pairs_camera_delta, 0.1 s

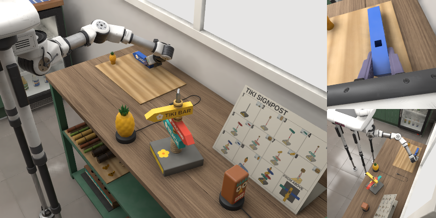R -89 -268 1989, -48 11 87, 79 -37 48, 28. Base. Camera 1035, 1 -79 -61

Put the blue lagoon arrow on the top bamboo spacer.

position x=+0 y=-18 z=-15 rotation rx=-0.1 ry=+0.1 rz=+0.0 grip=-28
